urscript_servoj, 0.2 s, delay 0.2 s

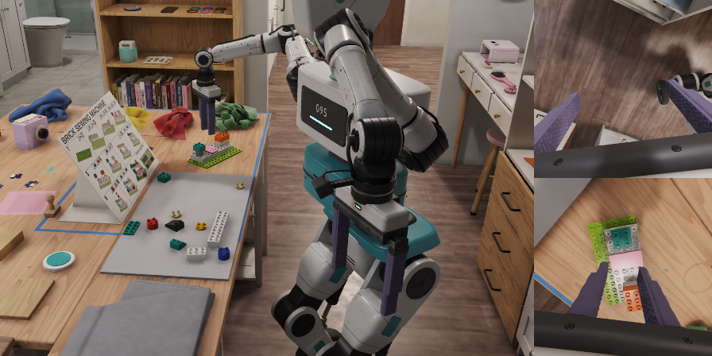R joints 67 118 -83 90 101 -77 -34, 184 -681 115, 0 0 -100, 10 -99 0, 43. L joints 143 -10 117 103 40 71 110, 354 471 287, 0 0 -100, 0 -100 0, 128. Torso joints 303. Base. Camera 838 1064 861, -41 -79 -45, -89 45 1
servoj([1.1607, 2.0513, -1.4405, 1.5737, 1.7550, -1.3378, -0.5911]) # right
rq_move(169) # right
servoj([2.4897, -0.1814, 2.0487, 1.7905, 0.6915, 1.2450, 1.9155]) # left
rq_move(0) # left
set_torso([0.303])
set_base([0.000, 0.000, 0.0000])

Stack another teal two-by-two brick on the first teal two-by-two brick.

servoj([1.1180, 1.9499, -1.3484, 1.6184, 1.7259, -1.3624, -0.1397]) # right
